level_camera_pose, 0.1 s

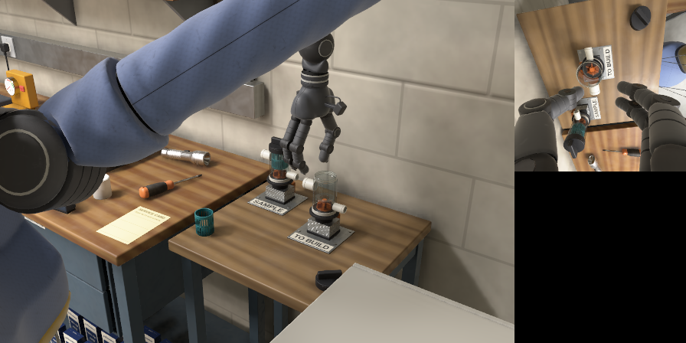R 116 525 1172, -1 100 1, -77 0 -64, 56, tips 0 -40 177, 15 38 178, -15 39 178. Camera 726, -1 43 90, 100 2 0
R529631543499600501423500436056t500500500i500500500m500500500

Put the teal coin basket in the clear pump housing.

R515633544499600501424499435056i500501500
